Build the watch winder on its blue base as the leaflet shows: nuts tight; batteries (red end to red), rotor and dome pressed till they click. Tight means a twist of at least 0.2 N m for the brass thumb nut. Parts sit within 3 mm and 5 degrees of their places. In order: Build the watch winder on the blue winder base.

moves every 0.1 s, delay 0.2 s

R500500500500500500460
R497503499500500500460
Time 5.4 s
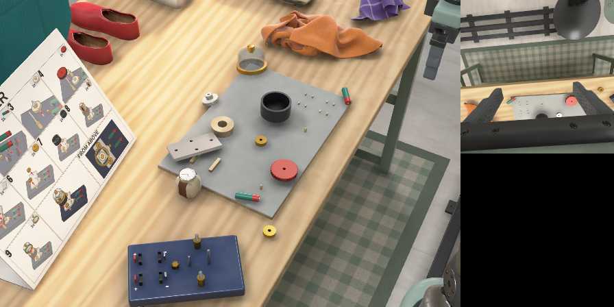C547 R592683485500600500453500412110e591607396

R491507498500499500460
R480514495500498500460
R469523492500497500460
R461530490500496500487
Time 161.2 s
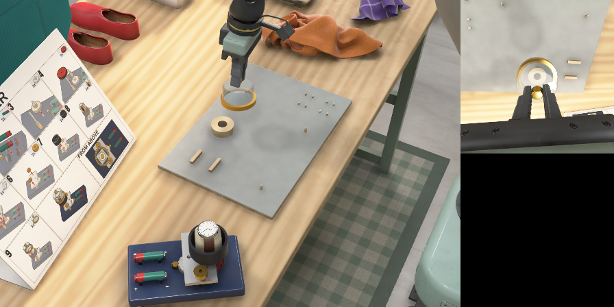C547 R500720508491599494468491406017e577624473

R491489439501490501500
R491490440501491501500
R491490439502491501500
R491490439502491501500
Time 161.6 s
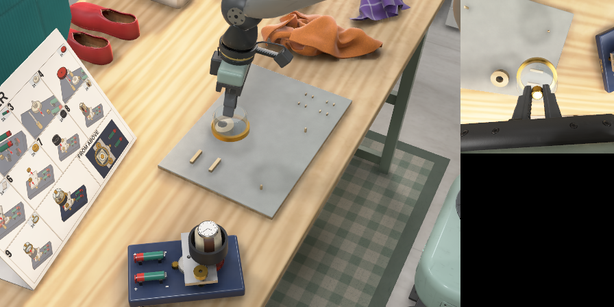C547 R496716481490599495483494402017e581618461

R490489439501491502500
R491489440501491502500
R491490439502491501500
R491491440502491501500
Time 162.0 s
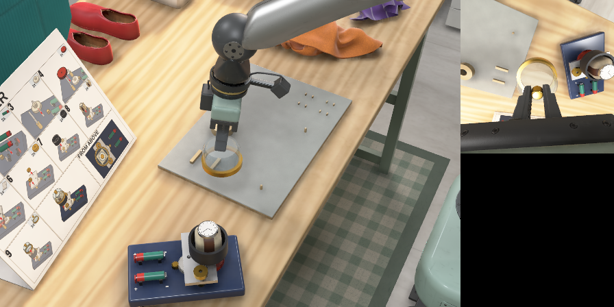C547 R493711454488599496497496400017e582616452

R492494444501491501500
R493499452501493501500
R495507470501496501500
R498513488
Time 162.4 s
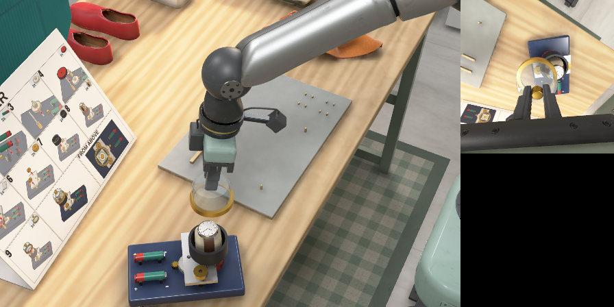C547 R490708427487599498511499401017e580617444

R500509498
hold
hold
hold
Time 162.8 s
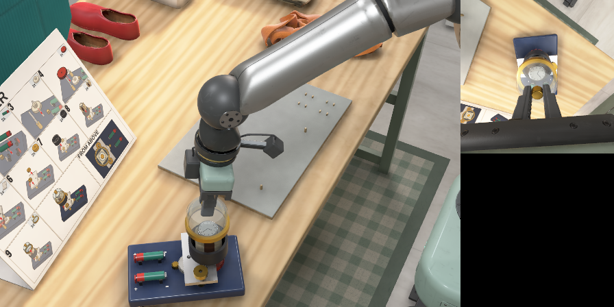C547 R488712419486599498514500401017e577618441

R500504500
R500508500
R500513500
R500516500
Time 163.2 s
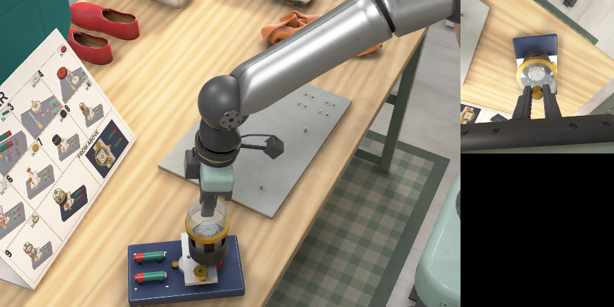C547 R489712419486599498514500401017e577618441

R500515500
R500510500
R500504500
R500501500
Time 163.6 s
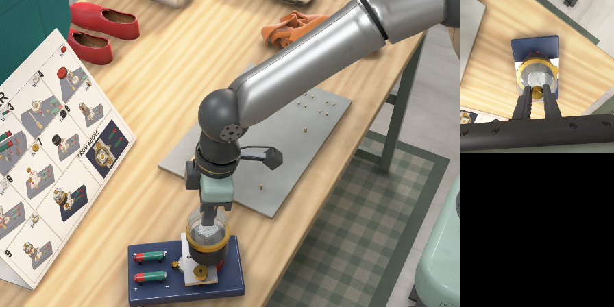C547 R488719419486599498514500401017e575620441

hold
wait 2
R500502500
R500504500
R500504500
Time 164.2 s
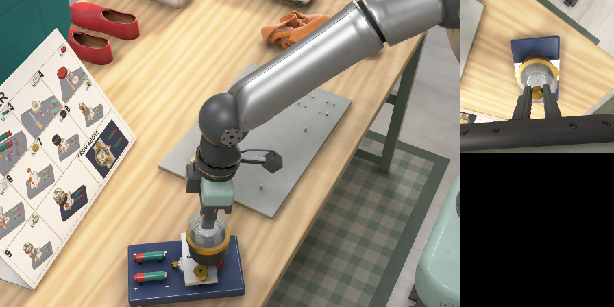C547 R489720419486599498514500401017e574620441

R500504500
R500504500
R500503500
hold
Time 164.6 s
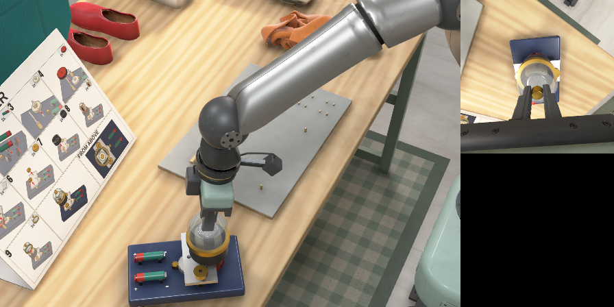C547 R488722419486599498514500401017e574621441

R500502500
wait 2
R500504500
R500506500
R500509500
R500511500
R500512500
R500512500
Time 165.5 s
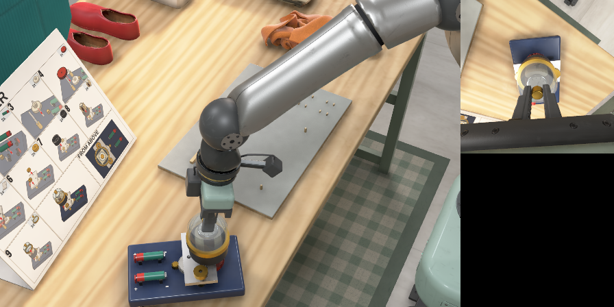C547 R488722419486599498514500401017e573621441

hold
R500513500
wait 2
R499499500
R500498500
R500497500
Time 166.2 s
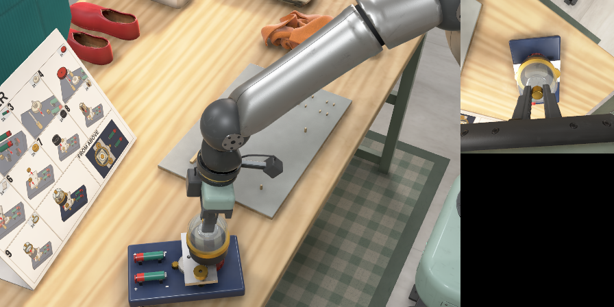C547 R488722419486599498514500401017e573621441

hold
hold
R500500500
hold
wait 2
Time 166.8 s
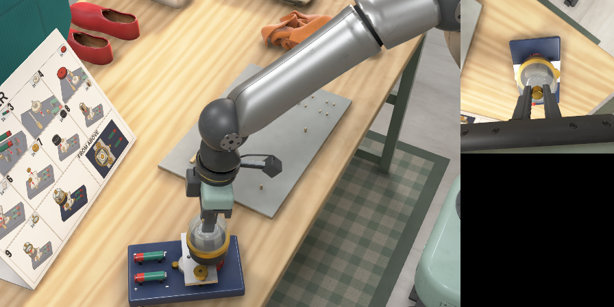C547 R488722419486599498514500401017e573621441

R500500500500500500510
R500500500500500500509
hold
hold
hold
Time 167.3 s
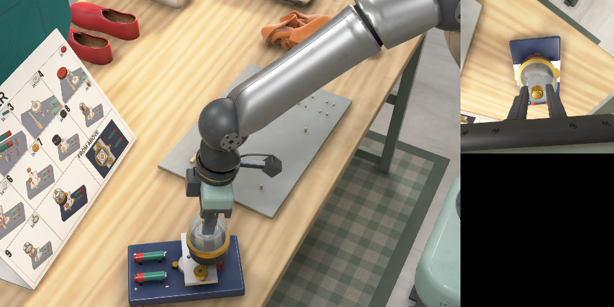C547 R488722419486599498514500401026e573621441

hold
R500493500
R501484500
R504475501
R509470502500500500540
R523474503500500500540
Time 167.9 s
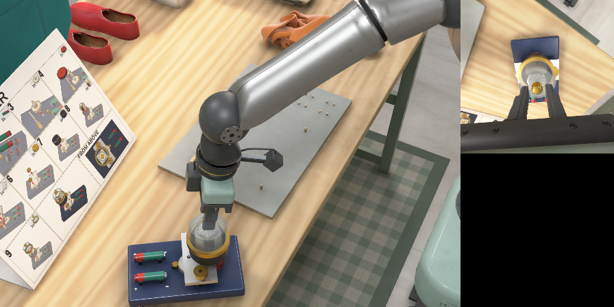C547 R489717419486599498514500401026e575620441

R535481505500499499526
R538486506
R535490506500500500500
R527493504
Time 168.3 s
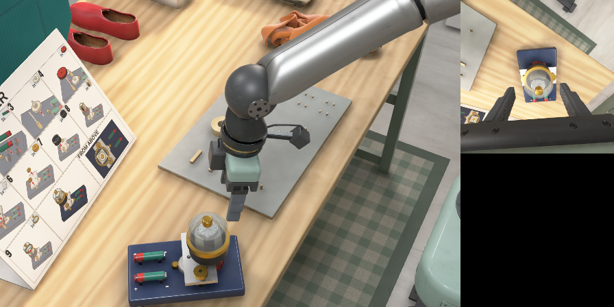C547 R500707421487599498515500401070e587614442

R517495503
R508499502
hold
R500500500
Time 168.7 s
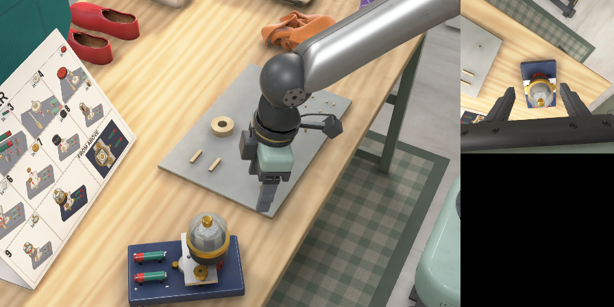C547 R510704423486599498515500401070e599609442

hold
hold
hold
hold
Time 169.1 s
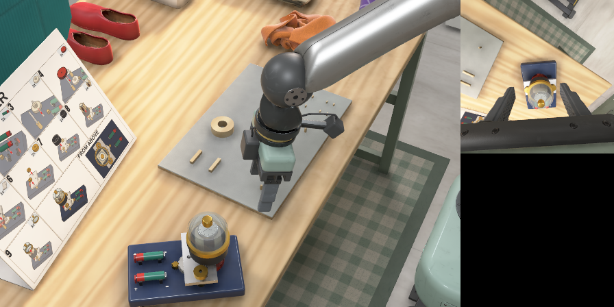C547 R511704423486599498515500401070e599609442

hold
hold
hold
hold
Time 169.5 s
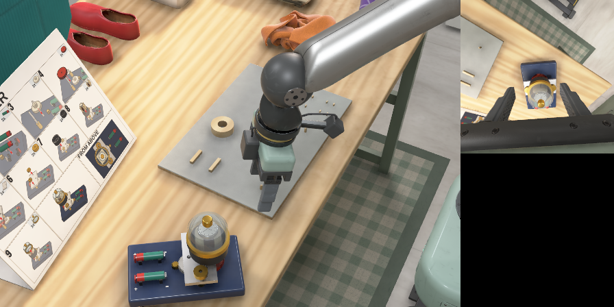C547 R511704423487599498515500401070e599609442

hold
hold
hold
hold
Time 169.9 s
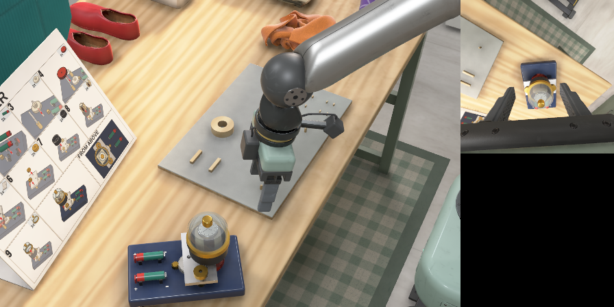C547 R511704423487599498515500401070e599609442

done
